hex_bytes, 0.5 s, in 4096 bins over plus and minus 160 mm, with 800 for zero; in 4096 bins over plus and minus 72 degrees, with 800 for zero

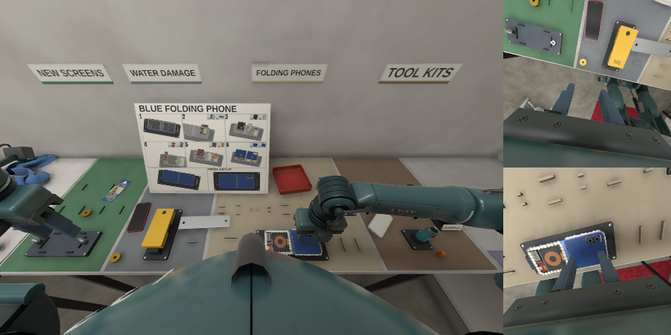R 165 484 192, 0 100 0, 100 0 0, 40. L -384 326 140, 0 100 0, 100 0 1, 46. Base. Head 0 46. Camera 1356, 0 72 69, 100 0 0

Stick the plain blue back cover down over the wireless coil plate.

98E90C6EF800802695410800800800800800800954800800800800800
